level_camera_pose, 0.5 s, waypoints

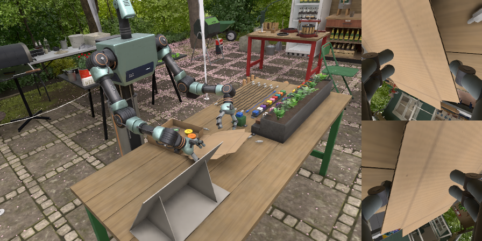R 54 753 1007, 66 68 32, -4 -40 92, 74, tips 0 -46 145, 12 45 147, -12 45 147. L 216 740 1225, -15 69 -71, 90 39 19, 74, tips 0 46 146, 12 -45 147, -12 -45 147. Base. Camera 832, -4 48 88, 100 8 0
R513688502566568532496460592074t500500500i500500500m500500500 L554685556485569429590539519074t500500500i500500500m500500500 B500500500

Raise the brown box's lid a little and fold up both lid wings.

Rt500501500 L555689556486569429590539520074
